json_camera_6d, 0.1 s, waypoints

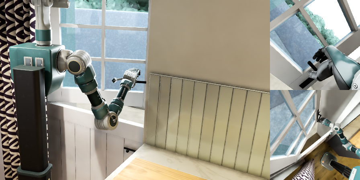R -8 -64 1871, 22 49 84, -7 -86 51, 41, tips 15 19 125, 21 75 125, 4 75 125, -13 75 122, -28 78 110. Camera 1689, 4 -95 -29
{"arm": {"position": [-0.008, -0.064, 1.871], "rotation": [-0.972, 0.175, 0.158, -0.070, -0.855, 0.513], "gripper": 0.041, "thumb": [0.015, 0.019, 0.125], "index": [0.021, 0.075, 0.125], "middle": [0.004, 0.075, 0.125], "ring": [-0.013, 0.075, 0.122], "little": [-0.028, 0.078, 0.110]}}

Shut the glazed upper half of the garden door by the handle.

{"arm": {"position": [0.019, -0.085, 1.894], "rotation": [-0.978, 0.084, 0.188, 0.067, -0.734, 0.676], "gripper": 0.042, "thumb": [0.015, 0.019, 0.125], "index": [0.021, 0.075, 0.125], "middle": [0.003, 0.076, 0.124], "ring": [-0.012, 0.076, 0.121], "little": [-0.028, 0.078, 0.109]}}
